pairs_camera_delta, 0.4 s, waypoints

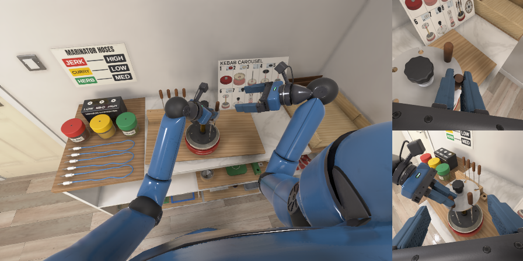R 171 -115 616, -78 -3 62, 45 -72 52, 94. L 67 -70 710, 55 -2 83, 67 61 -43, 15. Base. Camera 1709, 0 -59 -81

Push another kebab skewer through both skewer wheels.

R: position x=+0 y=+0 z=+0 | L: position x=+0 y=+0 z=+0 grip=+16 | base forward=+0 left=+0 turn_left=+0.0
